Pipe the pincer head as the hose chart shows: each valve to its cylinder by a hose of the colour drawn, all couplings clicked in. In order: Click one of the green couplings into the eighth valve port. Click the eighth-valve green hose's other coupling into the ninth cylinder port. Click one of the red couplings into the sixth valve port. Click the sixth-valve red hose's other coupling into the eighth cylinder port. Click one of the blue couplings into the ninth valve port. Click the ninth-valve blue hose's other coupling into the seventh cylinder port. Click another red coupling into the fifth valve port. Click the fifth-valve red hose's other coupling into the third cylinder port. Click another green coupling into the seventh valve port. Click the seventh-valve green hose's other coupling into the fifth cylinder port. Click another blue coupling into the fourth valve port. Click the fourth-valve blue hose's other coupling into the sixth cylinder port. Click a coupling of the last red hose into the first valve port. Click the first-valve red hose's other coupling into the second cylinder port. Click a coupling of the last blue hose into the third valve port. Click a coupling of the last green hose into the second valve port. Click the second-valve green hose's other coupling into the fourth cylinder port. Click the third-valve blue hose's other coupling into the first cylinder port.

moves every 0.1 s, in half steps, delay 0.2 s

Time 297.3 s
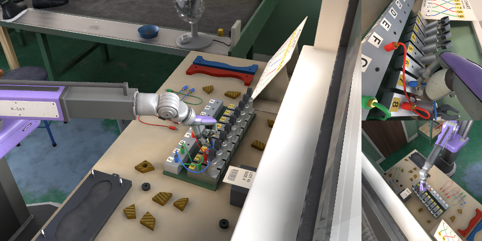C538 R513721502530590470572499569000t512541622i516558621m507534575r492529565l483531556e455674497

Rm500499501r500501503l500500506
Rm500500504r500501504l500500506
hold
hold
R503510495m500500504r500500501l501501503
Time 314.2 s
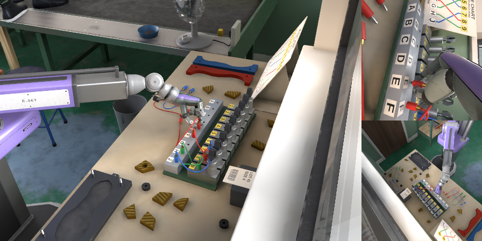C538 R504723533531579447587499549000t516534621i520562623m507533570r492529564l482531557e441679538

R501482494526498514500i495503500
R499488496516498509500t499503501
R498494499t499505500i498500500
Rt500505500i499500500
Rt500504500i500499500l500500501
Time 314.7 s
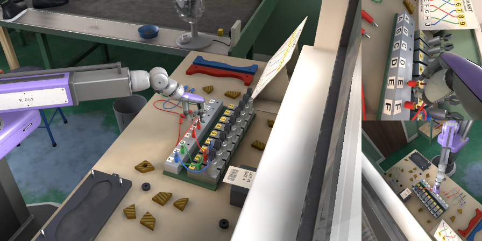C538 R504720533522590463586500550001t515535622i516566623m506536587r491532579l482533570e446672530

Rt500504500i500498500
Rt500504500
Rt500504500
Rt500504500i501496500
Rt500500499i501495499
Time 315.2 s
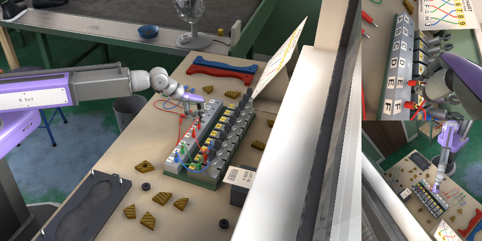C538 R504720533522590463586500550000t515540623i516563622m506537587r491532579l482532570e446672530

Rt500500499
Rt500506497m500499499r500499499
Rt501513495i501493498m501498496r500499496l501499497
hold
Ri501492498m501498496r500499496l502499496
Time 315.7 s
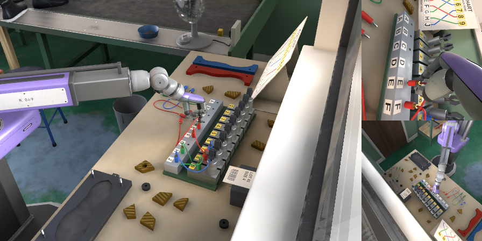C538 R504720533522590463586500550000t515540622i516560622m506536587r491531578l482532570e446672530

Ri501491498m500498496r500499496l502500496
Rt501511496m500498496r500499496l502500496
Rm500498496r500499496l501499496
Rt501512495i502490497m500498496r500499496l500499496
R500500498t501513495i502489497m500498496r500499496l500499496
R499506496m500498496r500499496
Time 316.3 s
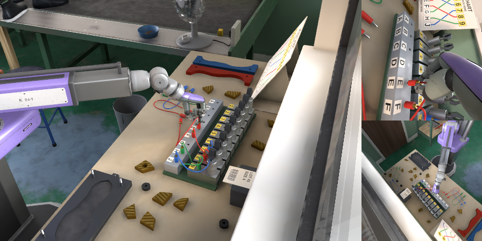C538 R504720533522590463586500550000t516541622i516560622m506535583r492529571l483530561e446672530

R497512497i501488497m501498496r500499496l501500498
R495516497t502515494i502486496m501499496r500499496l500501498
R497520497500500502500t502517493i503484495m501499496r500500496
R497522497t502519492i503483495m500499496
R497524495m500499496r500500497
R497526495m500499496r500500497
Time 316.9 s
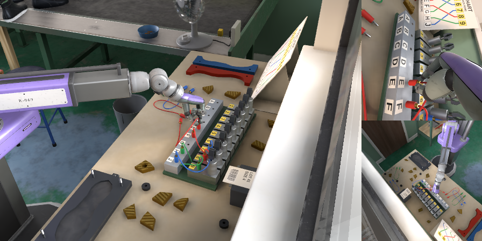C538 R504721533522590463586499550000t514542621i516560622m507535581r492528566l483531557e446674530

R497520495m500499496
hold
Rm500499496
hold
Rm501499496
Rm501499496
R499510496
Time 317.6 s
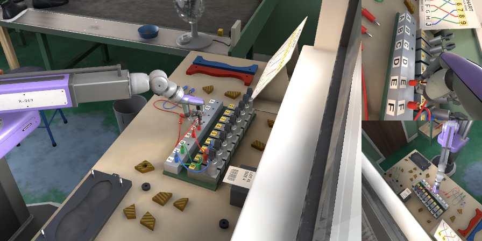C538 R504722533522590464586499550000t514542621i516560622m507535576r492528564l483531557e446675530

R501502498
R500500500t503510495i502488497m500499501r500501502l501500503
R500500498t502497499i500499500m499500507r499502506l501499507
R498498499t501488500i499507501m499501507r499501508l499501509
R498490499t501487500i499508501m499502511r499501505l499502511
R496468501t500488501i499508501m500502507r500500506l499502508
